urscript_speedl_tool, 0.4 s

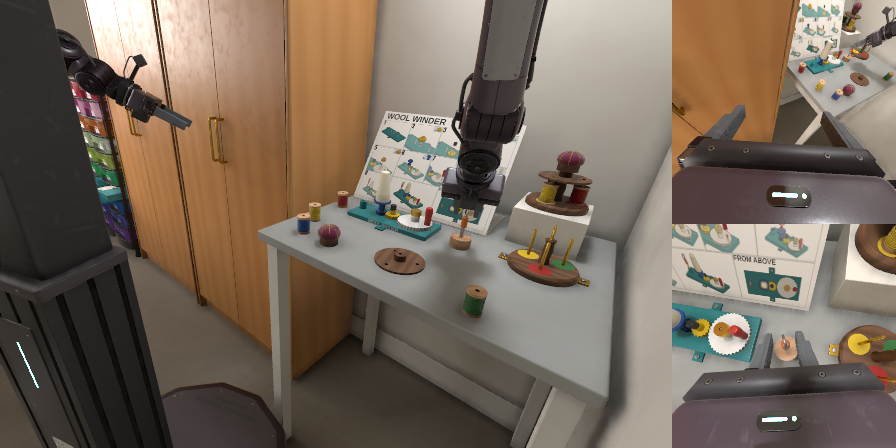R 310 254 688, 27 75 60, 91 0 -41, 32. L -399 120 897, 84 49 22, 30 -8 -95, 110. Base. Camera 347, 2 40 92, 100 -5 0

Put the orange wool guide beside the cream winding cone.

speedl(in_tool([0.001, 0.000, 0.001, 0.00, 0.00, 0.00]), a=5) # right
rq_move(255) # right
speedl(in_tool([0.000, 0.000, 0.000, 0.00, 0.00, 0.00]), a=5) # left
rq_move(0) # left
set_base([0.000, 0.000, 0.000])
